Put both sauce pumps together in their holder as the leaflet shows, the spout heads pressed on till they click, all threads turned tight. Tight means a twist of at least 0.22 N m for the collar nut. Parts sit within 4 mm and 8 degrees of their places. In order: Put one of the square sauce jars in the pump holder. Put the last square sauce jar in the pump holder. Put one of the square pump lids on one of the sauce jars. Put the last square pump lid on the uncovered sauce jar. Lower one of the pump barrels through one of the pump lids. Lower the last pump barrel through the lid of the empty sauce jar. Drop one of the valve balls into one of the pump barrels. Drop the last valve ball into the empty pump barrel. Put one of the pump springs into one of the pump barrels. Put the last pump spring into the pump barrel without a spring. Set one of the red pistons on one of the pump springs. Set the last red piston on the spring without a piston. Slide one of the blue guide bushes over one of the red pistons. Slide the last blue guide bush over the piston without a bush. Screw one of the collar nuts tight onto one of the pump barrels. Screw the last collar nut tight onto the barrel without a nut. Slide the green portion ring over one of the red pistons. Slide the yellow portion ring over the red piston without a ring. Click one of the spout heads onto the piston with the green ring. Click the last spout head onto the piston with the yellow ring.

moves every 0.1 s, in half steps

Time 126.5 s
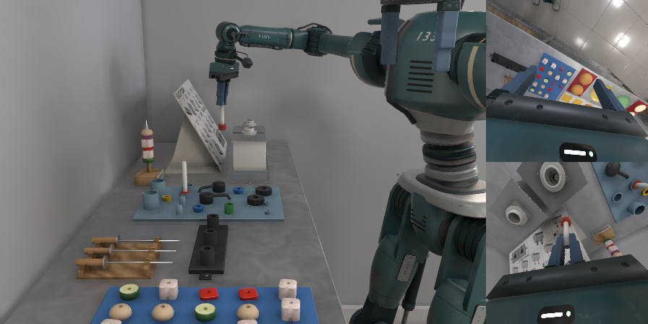C516 R480560628488599505459500409011e559515652 L557517422500600501528501404110e623491399

R559458576
R563462572
R561474558
R553488543e536540507
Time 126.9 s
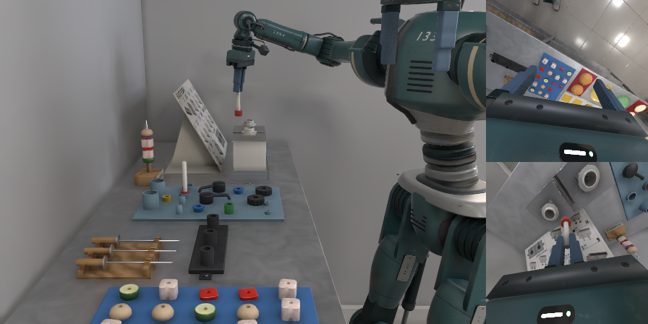C516 R494552644488599505459499409011e571524656 L557517422500600501528500404110e623491399

R538504527
R521516514
R507516505
R501508501
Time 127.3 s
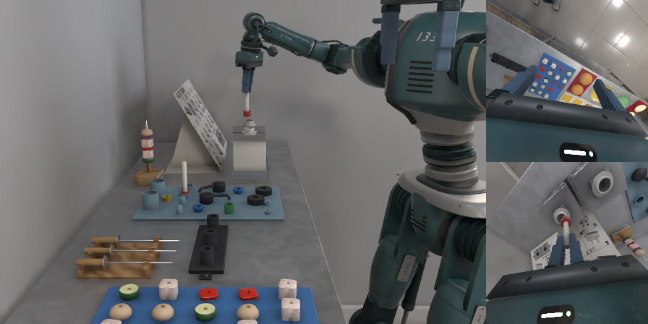C516 R500553648488599505459500409011e575529657 L557516422500600501528500404110e622491399

R500502500
hold
hold
hold
R500502508496500496500
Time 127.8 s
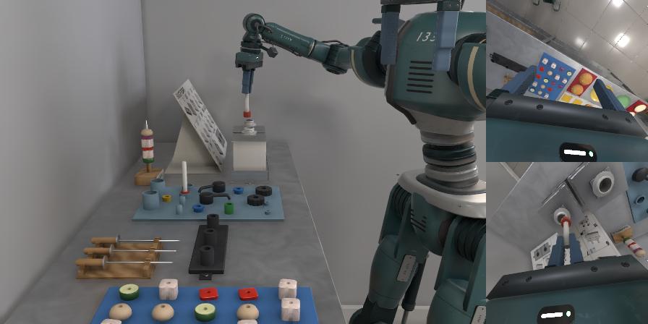C516 R500554648489599505459500409011e575529657 L557517422500600501528500404110e622491399

R501504516492500491500
R501508518488500490500
R501512516488500490500
R501516510492500491500
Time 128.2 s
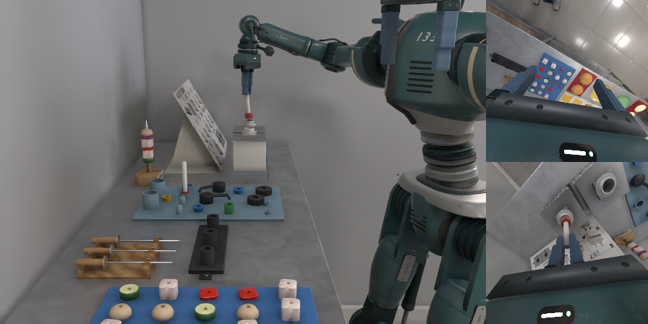C516 R500556652496600497458496409011e574527657 L557517422500600501528500404110e622491399

R501518504
R499512501
R497506503
R500502500504500504500
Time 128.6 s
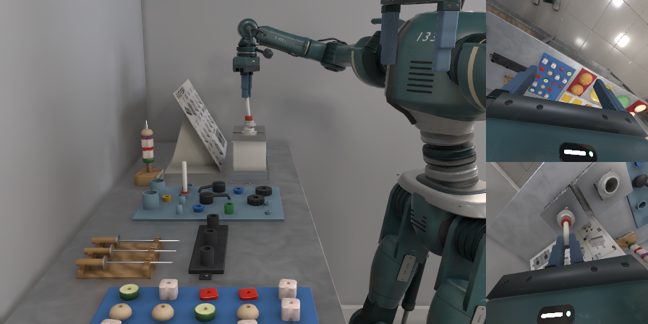C516 R499558652497600497458496409011e573527657 L557517422500600501528500404110e623491399

R504504496509500510500
R509508492512500513500
R510510491511500512500
R506506492507500507500
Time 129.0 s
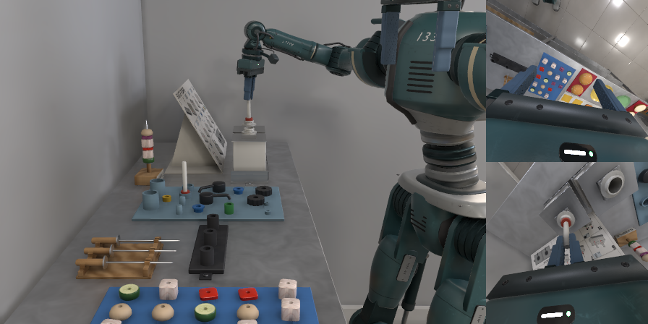C516 R501560650489599504459500409011e578530657 L557517422500600501528500404110e623491399

hold
hold
hold
R501514501
R501528501e507512499
